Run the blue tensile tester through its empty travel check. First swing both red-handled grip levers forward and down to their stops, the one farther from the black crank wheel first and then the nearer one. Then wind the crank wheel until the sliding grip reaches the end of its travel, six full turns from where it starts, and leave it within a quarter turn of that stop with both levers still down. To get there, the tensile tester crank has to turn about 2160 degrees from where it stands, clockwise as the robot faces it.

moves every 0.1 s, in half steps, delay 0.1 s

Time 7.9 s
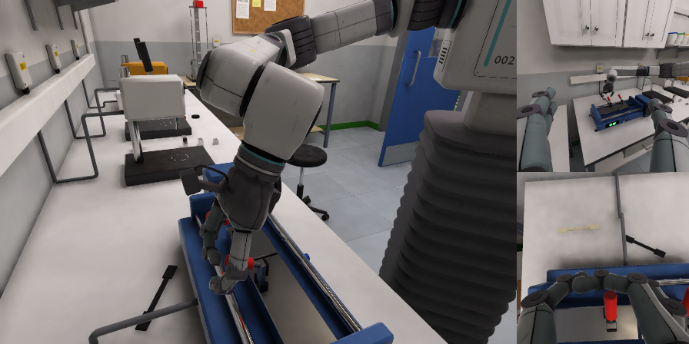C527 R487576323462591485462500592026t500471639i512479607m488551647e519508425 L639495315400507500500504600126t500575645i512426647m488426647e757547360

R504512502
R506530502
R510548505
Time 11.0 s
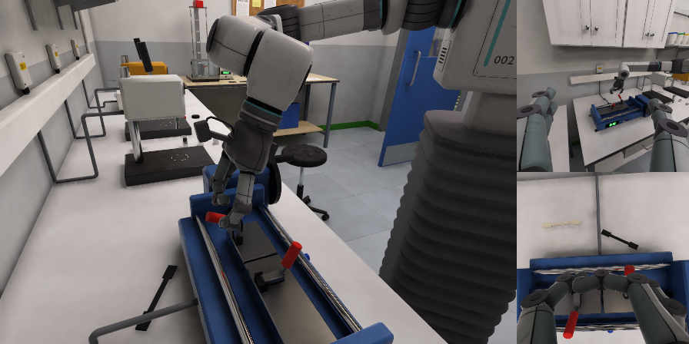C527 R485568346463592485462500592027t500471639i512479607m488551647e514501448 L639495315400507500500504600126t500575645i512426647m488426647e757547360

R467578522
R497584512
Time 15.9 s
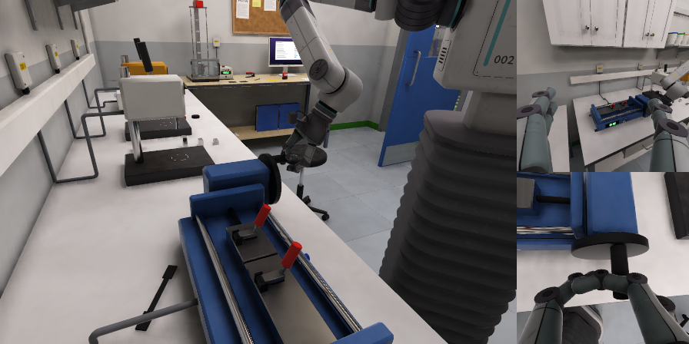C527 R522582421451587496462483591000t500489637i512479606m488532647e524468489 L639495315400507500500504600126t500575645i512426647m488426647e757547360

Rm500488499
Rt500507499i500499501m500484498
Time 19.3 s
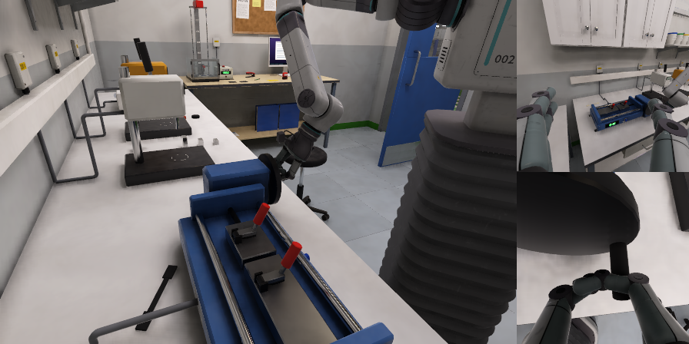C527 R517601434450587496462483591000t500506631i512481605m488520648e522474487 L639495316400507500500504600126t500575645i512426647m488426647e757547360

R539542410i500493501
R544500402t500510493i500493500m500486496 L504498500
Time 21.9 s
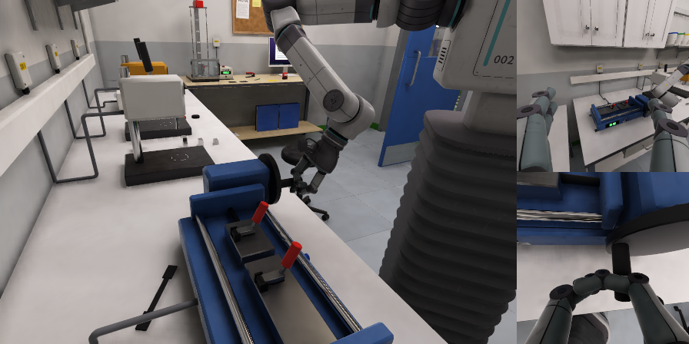C527 R527592409451587495462484591000t500507631i512481605m488522648e517485478 L639495315400507500500504600126t500575645i512426647m488426647e757547360

R479456557e534444564
R483478549 L504498502
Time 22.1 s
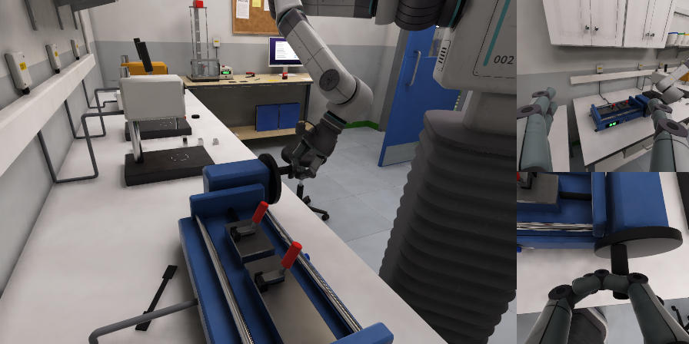C527 R525584413451587495462484591000t500506631i512480605m488523649e520478485 L639495315400507500500504600126t500575645i512426647m488426647e757547360

R486490543
R492496532
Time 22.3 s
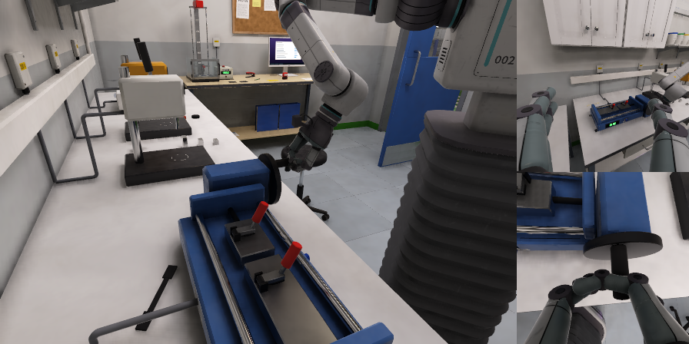C527 R524582417451587494462484591000t500506630i512480605m488523649e523474490 L639495315400507500500504600126t500575645i512426647m488426647e757547360

hold
hold
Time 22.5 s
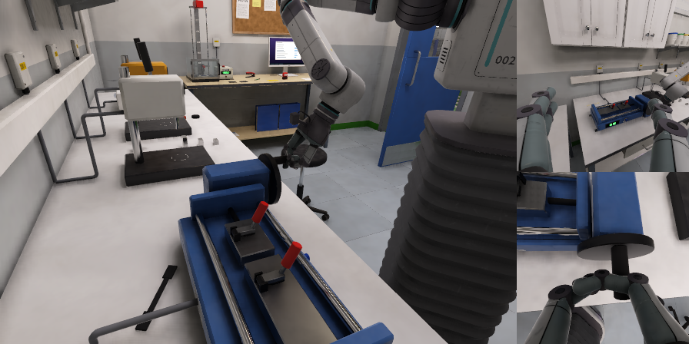C527 R523581419450587495462484591000t500507629i512480604m488524649e525472491 L639495315400507500500504600126t500575645i512426647m488426647e757547360

R499500510
hold
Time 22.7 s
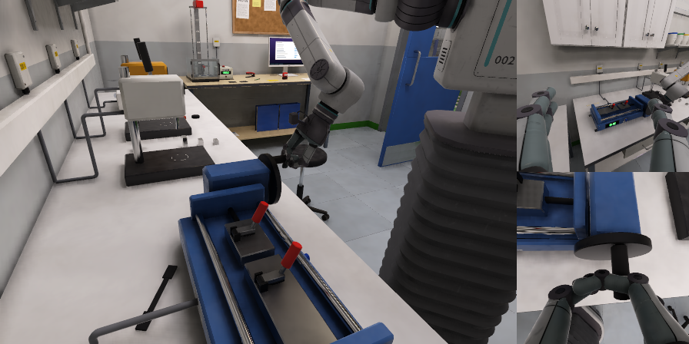C527 R522582420451587495462484591000t500506630i512481604m488523649e525472492 L639495315400507500500504600126t500575645i512426647m488426647e757547360

R500498508
R495498522
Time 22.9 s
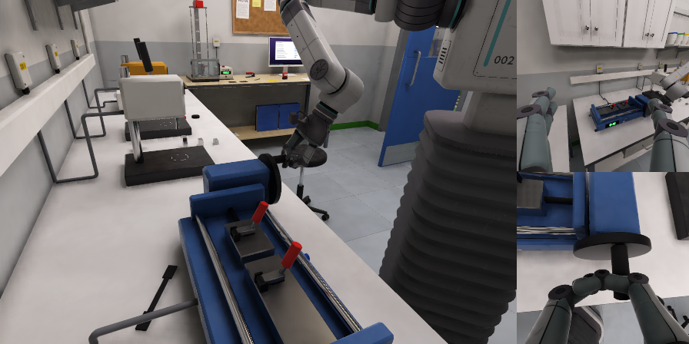C527 R522582420451587495462483591000t500506630i512481604m488523649e525472492 L639495315400507500500504600126t500575645i512426647m488426647e757547360

R488500539
R481514559
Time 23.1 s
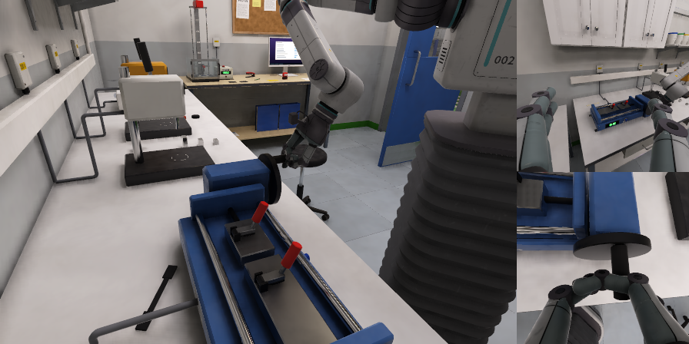C527 R522582421451587495462483591000t500506630i512481604m488523649e525471492 L639495315400507500500504600126t500575645i512426647m488426647e757547360

R476530573
R476560569
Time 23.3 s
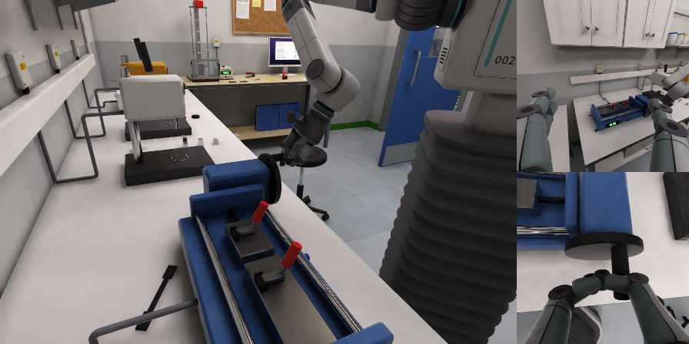C527 R521582423451587495462484591000t500507629i512481604m488523649e527468494 L639495315400507500500503600126t500575645i512426647m488426647e757547360

R481584557
R495600522t500512491i500498503m500490497
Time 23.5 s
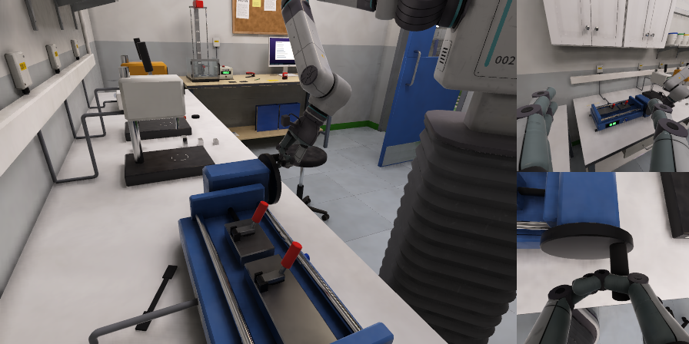C527 R518588431450587495462483591000t500506631i512480604m488519648e527467495 L639495315400507500500504600126t500575645i512426647m488426647e757547360

R509604484i500497504
R523590449i500496503
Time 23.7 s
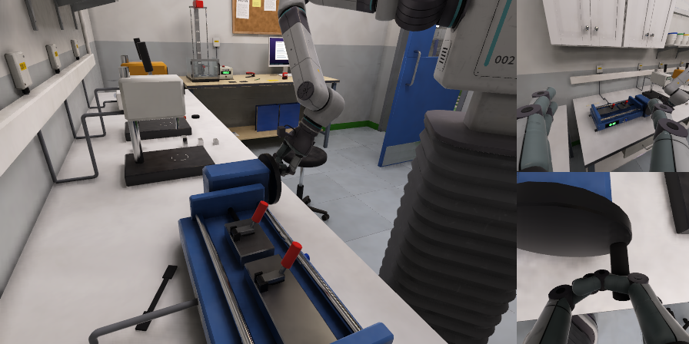C527 R517597434450587496462483591000t500506631i512480604m488520648e524472491 L639495316400507500500504600126t500575645i512426647m488426647e757547360

R535566420t500510493m500487497
R542524404i500494502
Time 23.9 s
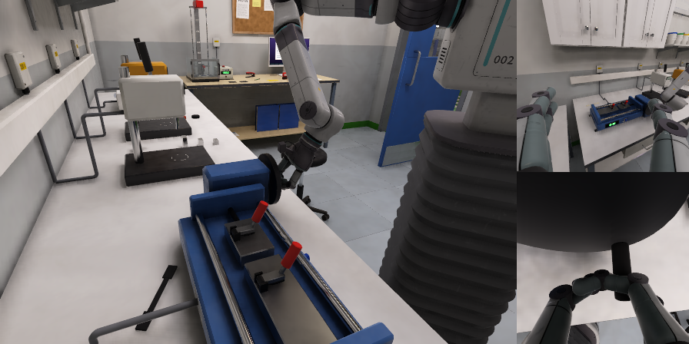C527 R518606430450587496462483591000t500507630i512480604m488522648e520481484 L639495316400507500500504600126t500575645i512426647m488426647e757547360

R546486394 L504498498
R541442406i500499502
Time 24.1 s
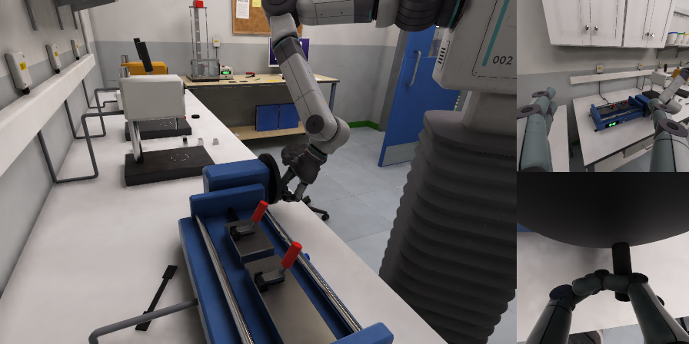C527 R522611422451587496462483591000t500507630i512480605m488523648e517489477 L638495316400507500500504600126t500575645i512426647m488426647e757547360

R532412428i500499503
R518394467
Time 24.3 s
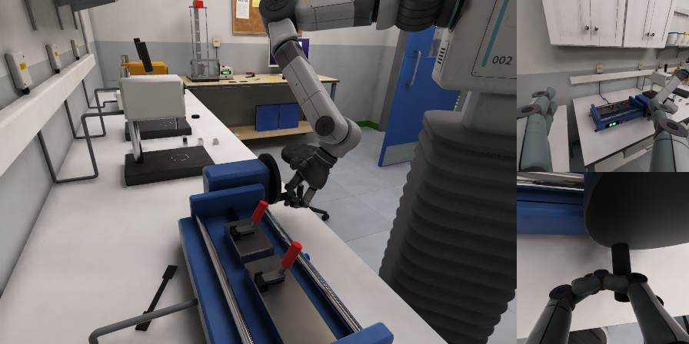C527 R526607412451587495462483591000t500507631i512480605m488521648e516492473 L638495315400507500500504600126t500575645i512426647m488426647e757547360

R504390500i500498504
R490398535i500496504
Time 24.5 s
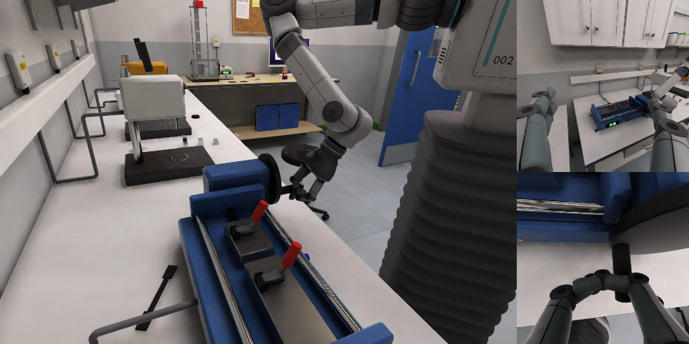C527 R527597408451587495462483591000t500508630i512481605m488522649e516489475 L639495315400507500500504600126t500575645i512426647m488426647e757547360

R478414563e547424597
R469450586e555424593
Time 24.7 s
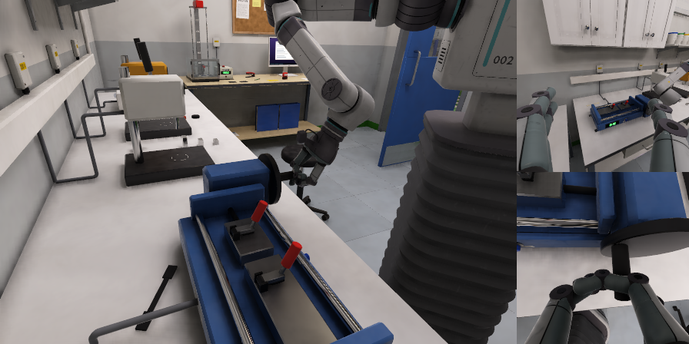C527 R526587411451587494462484591000t500506631i512480605m488523649e519482482 L638495315400507500500504600126t500575645i512426647m488426647e757547360

R462486600e557432581
R462526600
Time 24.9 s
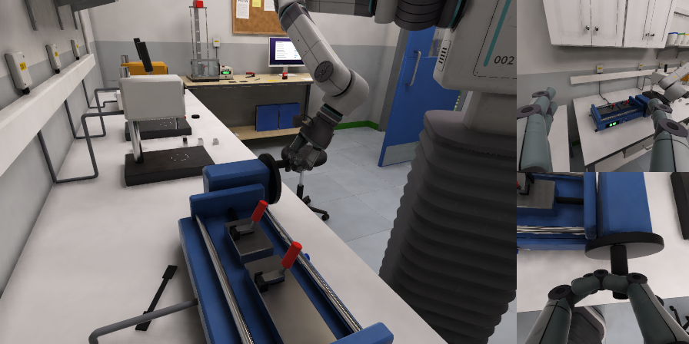C527 R523582418451587494462485591000t500506630i512479605m488524649e524474491 L639495315400507500500504600126t500575645i512426647m488426647e757547360

R467560590i500500502
R478588563m500486496
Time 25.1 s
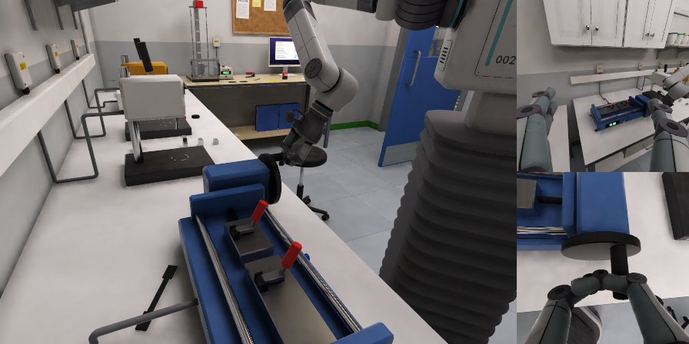C527 R520583427450587495462484591000t500505630i512479605m488522649e529469497 L639495315400507500500504600126t500575645i512426647m488426647e757547360

R490602531m500492498
R507602486t500512491i500500505m500491498 L500498500
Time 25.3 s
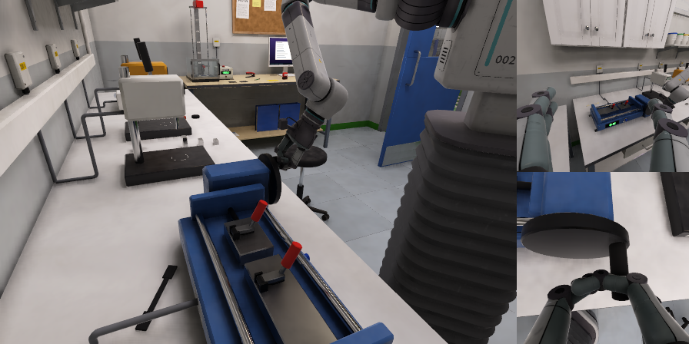C527 R517589432450587495462483591000t500505631i512479604m488518648e528470496 L639495315400507500500504600126t500575645i512426647m488426647e757547360

R521592453i500499506
R532566424i500498505m500487497
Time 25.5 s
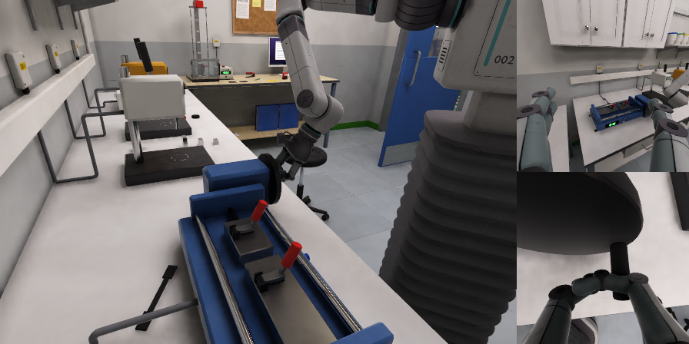C527 R517601433450587496462483591000t500507631i512480604m488521648e523477489 L639495316400507500500504600126t500575645i512426647m488426647e757547360

R541532406
R544490396 L502498500
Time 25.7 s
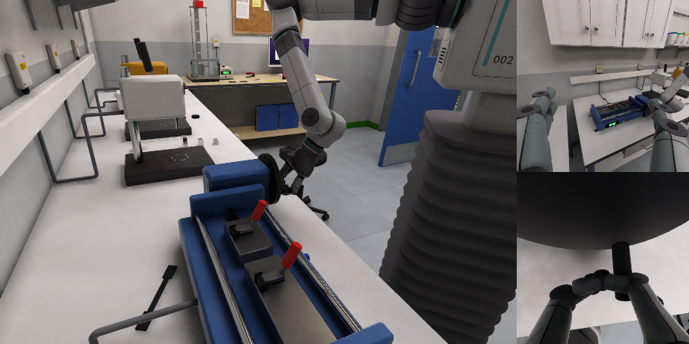C527 R519608429450587496462483591000t500508630i512480604m488523649e518485481 L639495316400507500500504600126t500575645i512426647m488426647e757547360

R544450398i500498503 L506498498
R535416422
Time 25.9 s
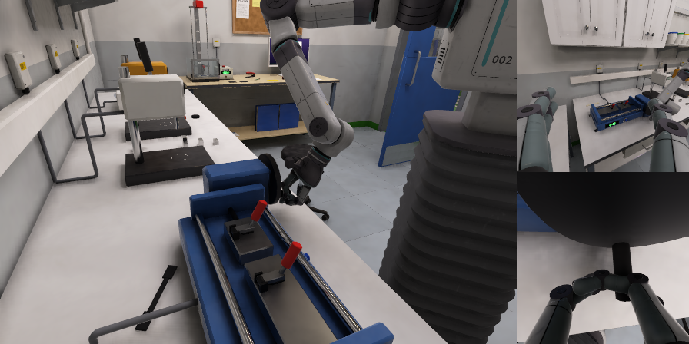C527 R523610418451587495462483591000t500508630i512481604m488524649e516491475 L638495316400507500500504600126t500575645i512426647m488426647e757547360

R520394457 L506498500
R504390498
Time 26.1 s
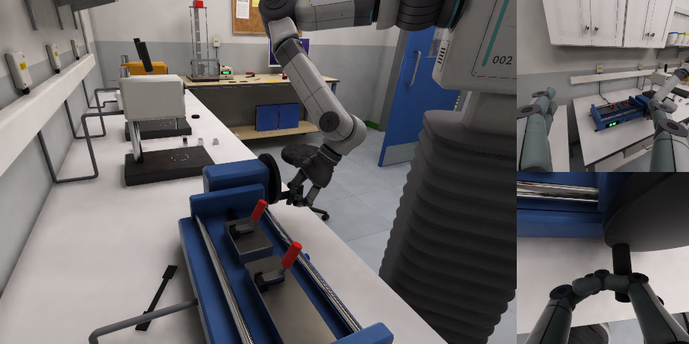C527 R527603409451587495462483591000t500508630i512481604m488523649e516491472 L639495315400507500500504600126t500575645i512426647m488426647e757547360

R492394530i500497504
R481416559e545434597 L504498502
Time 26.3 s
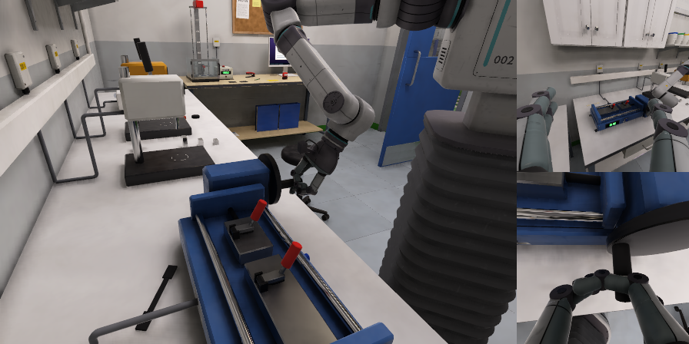C527 R527595408451587495462483591000t500508630i512481604m488523649e517486478 L639495315400507500500504600126t500575645i512426647m488426647e757547360

R469440584e560430604 L506498500
R464482598
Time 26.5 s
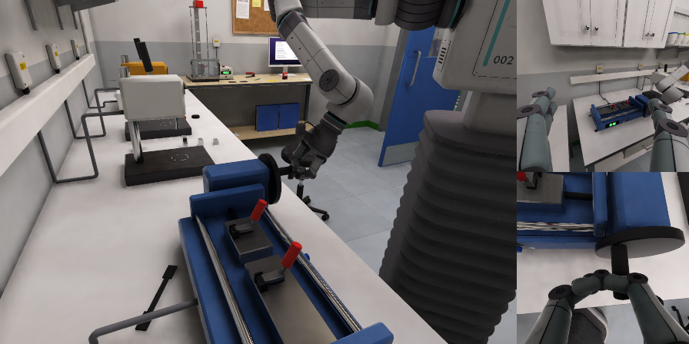C527 R525584413451587494461484591000t500506631i512480605m488524649e521479487 L638495315400507500500504600126t500575645i512426647m488426647e757547360

R462518604
R467556588i500500502
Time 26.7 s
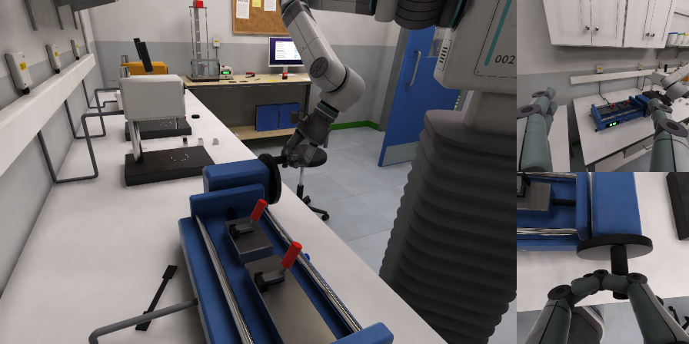C527 R522581422451587494462484591000t500506630i512479604m488524650e527473496 L639495315400507500500504600126t500575645i512426647m488426647e757547360

R476586571
R488604537m500486496
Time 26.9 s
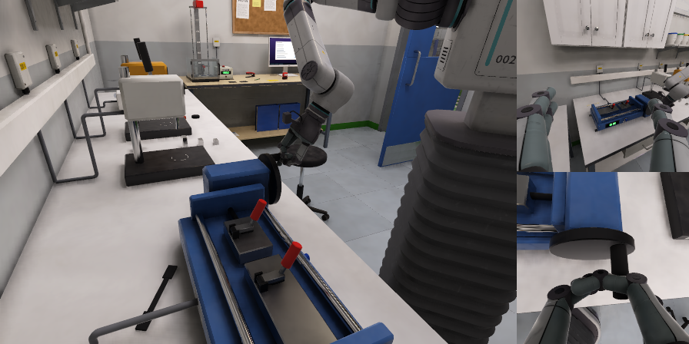C527 R518586429450587494462484591000t500506630i512479604m488523649e530470499 L639495315400507500500504600126t500575645i512426647m488426647e757547360

R504606500i500500504m500489497
R518594459i500499506
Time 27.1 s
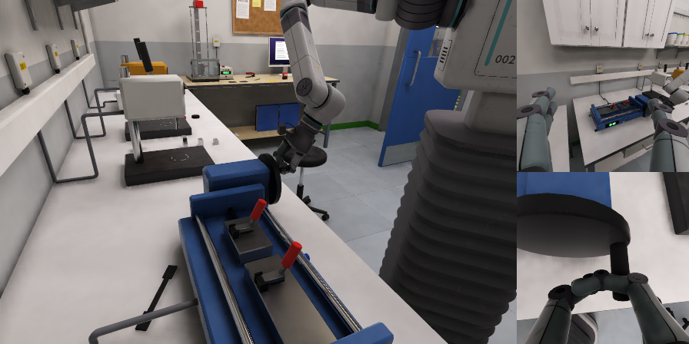C527 R517595434450587495462483591000t500506630i512480604m488520648e526473495 L639495315400507500500504600126t500575645i512426647m488426647e757547360

R532574428i500498505
R539536408
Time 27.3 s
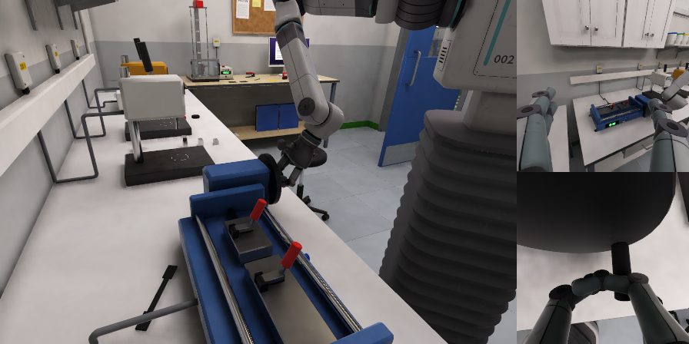C527 R517603432450587496462483591000t500507630i512480604m488521649e521481487 L639495316400507500500504600126t500575645i512426647m488426647e757547360

R546500396 L502498498
R544456400
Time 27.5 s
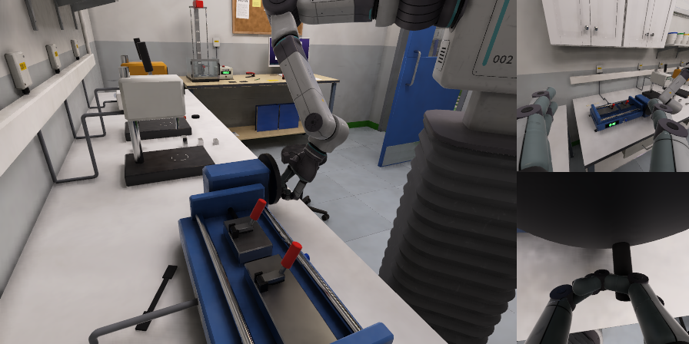C527 R520610426450587496462483591000t500508629i512480604m488524649e517488478 L638495316400507500500504600126t500575645i512426647m488426647e757547360

R537420416i500498504 L508498498
R523398453i500498502
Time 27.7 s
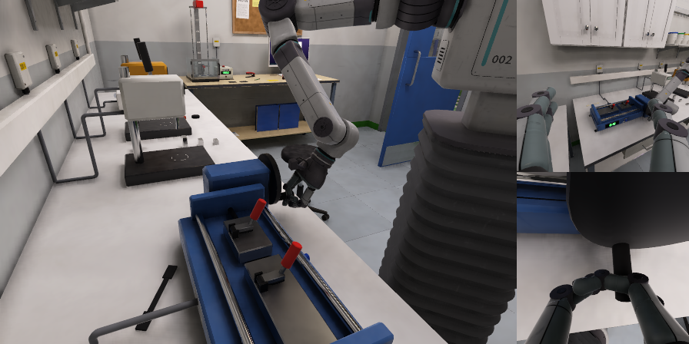C527 R525608414451587495462484591000t500508629i512481604m488524649e516492473 L638495316400507500500504600126t500575645i512426647m488426647e757547360

R509388490
R495402526i500498503
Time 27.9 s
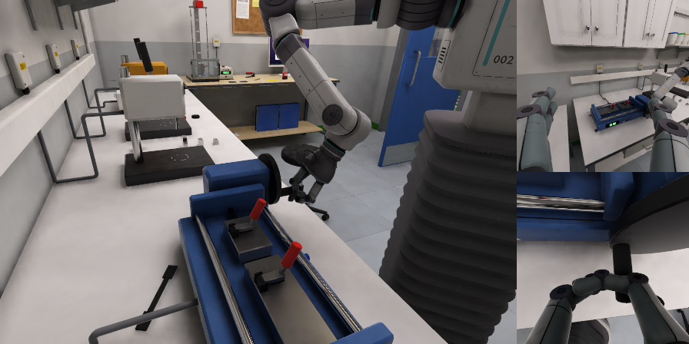C527 R527598408451587495462483591000t500508629i512481604m488524649e516489474 L639495315400507500500504600126t500575645i512426647m488426647e757547360

R485418547e539446592
R481446557 L504498500
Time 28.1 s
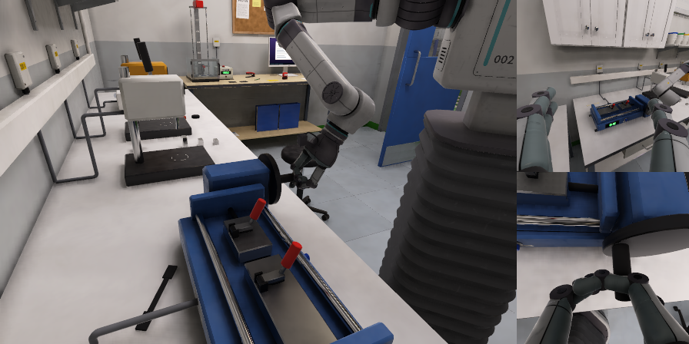C527 R527591409451587495462484591000t500508630i512481604m488524649e518484481 L639495315400507500500504600126t500575645i512426647m488426647e757547360

R478470561m500486497
R483486549i500499502m500485496
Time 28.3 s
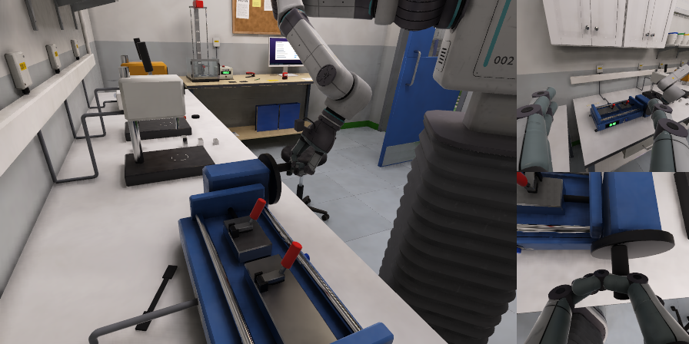C527 R525583415451587494462484591000t500506630i512480604m488524649e523479490 L639495315400507500500504600126t500575645i512426647m488426647e757547360

R488496539
R492502528
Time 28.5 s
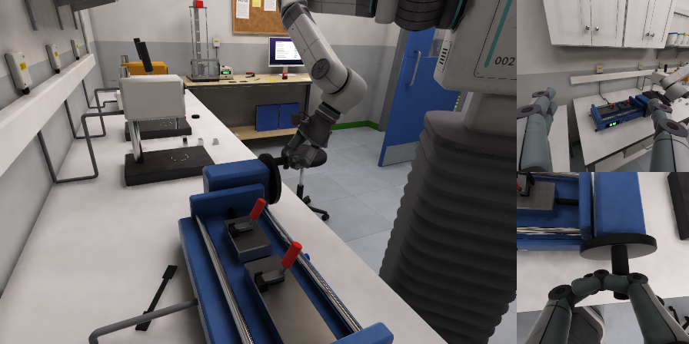C527 R523581419451587494462484591000t500507629i512480604m488525649e526476494 L639495315400507500500504600126t500575645i512426647m488426647e757547359

hold
R499500510
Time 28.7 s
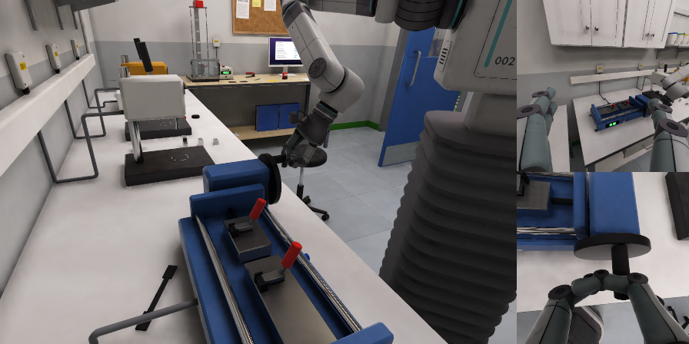C527 R522582421451587495462484591000t500507629i512480604m488524649e527475496 L639495315400507500500504600126t500575645i512426647m488426647e757547360

hold
R499500510t500502501m500500499
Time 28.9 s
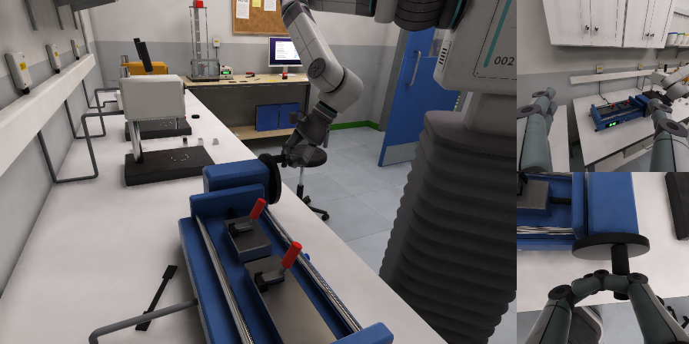C527 R522582421451587495462483591000t500507629i512480604m488524649e527475496 L639495315400507500500504600126t500575645i512426647m488426647e757547360

Rt500481508m500520501
Rt500480510m500523502
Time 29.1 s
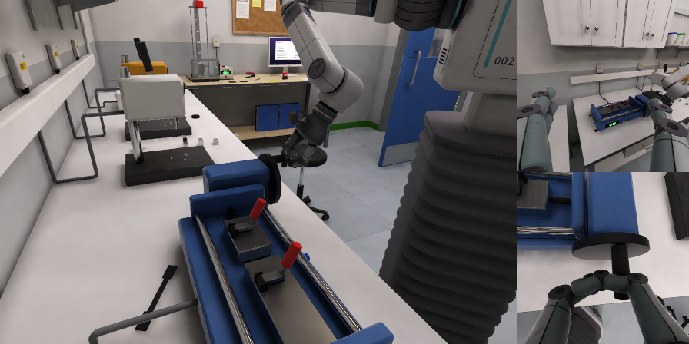C527 R522582421451587495462483591000t500506630i512480604m488525649e527475496 L639495315400507500500504600126t500575645i512426647m488426647e757547360

Rt500480508m500523501
Rt500480505m500516497
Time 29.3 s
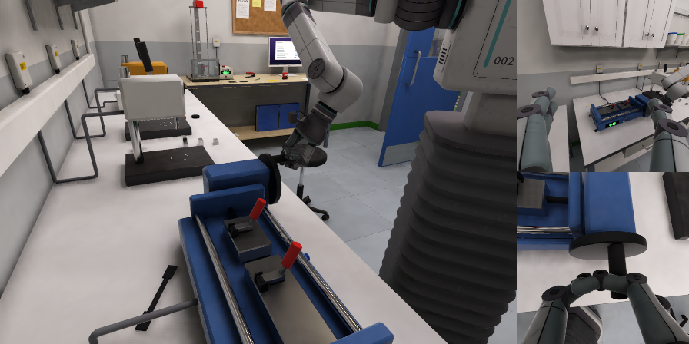C527 R522582422450587496462483591000t500498634i512479604m488533650e527475496 L639495315400507500500504600126t500575645i512426647m488426647e757547360

R502498500t500481503m500511496 L502498500
Rm500505497
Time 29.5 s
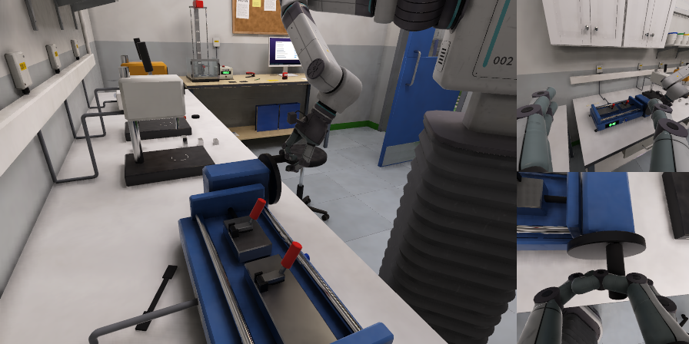C527 R522582422451587496462483591015t500482640i512479606m488549650e527475496 L639495316400507500500504600126t500575645i512426647m488426647e757547360

Rt500493500
Rt500498499m500500499
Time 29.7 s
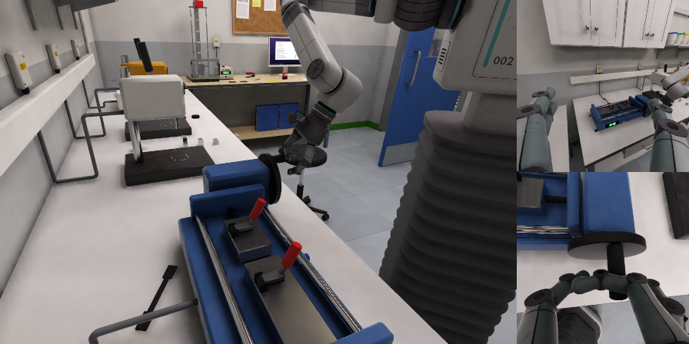C527 R522582422451587496462482591028t500471641i512479606m488554648e527475496 L639495315400507500500504600126t500575645i512426647m488426647e757547360

Rt500501499
R502496500t500502499 L502498502
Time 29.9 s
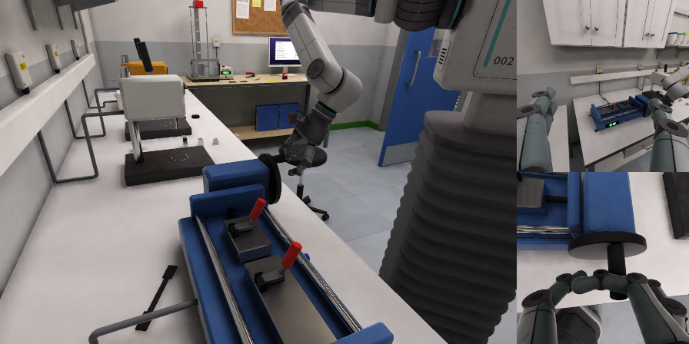C527 R522582422451587496462482591030t500470641i512479606m488554647e527475496 L639495315400507500500504600126t500575645i512426647m488426647e757547360

Rt500502499
Rt500501499
Rt500501499
R502484500
R502466502
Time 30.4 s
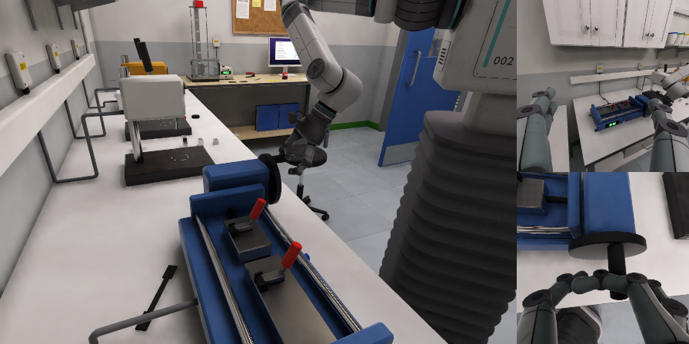C527 R522582422451587496462482591028t500472639i512479606m488554647e527475496 L639495315400507500500504600126t500575645i512426647m488426647e757547360

R502442502
R500428502e536480542
